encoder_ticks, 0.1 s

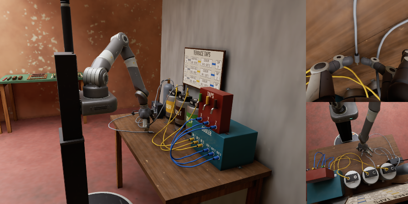R joints -53 54 -28 127 -65 -19 56, 454 159 38, 17 -2 -99, 55 83 8, 19, tips 0 -22 158, 30 125 157, 0 20 160, -30 125 156. Torso joints 849. Base. Camera -150 -1258 696, 40 87 -28, 91 -41 2
1449,2664,1729,3497,1305,1828,2682,19,0,-22,158,30,125,157,0,20,160,-30,125,156,849,0,0,2048

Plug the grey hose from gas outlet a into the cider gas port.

1434,2711,1716,3478,1355,1791,2618,19,0,-22,158,30,125,157,0,20,160,-30,125,156,849,0,0,2048
